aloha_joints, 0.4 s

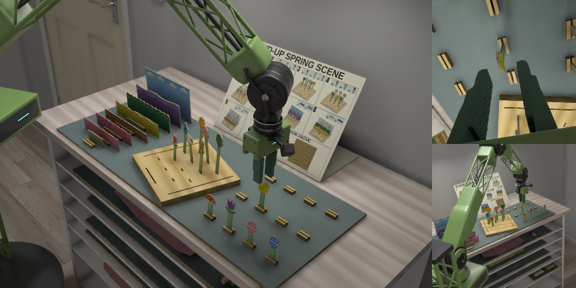R joints -2 48 88 0 44 29, 955 27 108, 0 0 -100, -47 -88 0, 30. Torso joints 696. Base. Camera 1149 -917 806, -27 80 -53, 95 32 1
[-0.030, 0.833, 1.537, 0.001, 0.775, 0.514, 0.29, 0.696, 0.000, 0.000, 0.000]

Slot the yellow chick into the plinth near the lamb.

[-0.030, 0.864, 1.549, 0.001, 0.732, 0.516, 0.29, 0.696, 0.000, 0.000, 0.000]
